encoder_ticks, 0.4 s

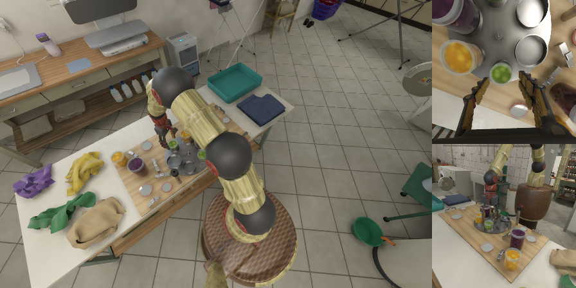R joints -4 36 27 81 0 35 -26, 658 46 108, 0 0 -100, -50 86 0, 74. Torso joints 327. Camera 35 151 1003, 42 -31 -85, -59 -80 0
2000,2460,2356,2972,2045,2449,1754,74,327

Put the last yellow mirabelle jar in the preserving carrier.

1925,2485,2319,2915,2043,2518,1852,96,327
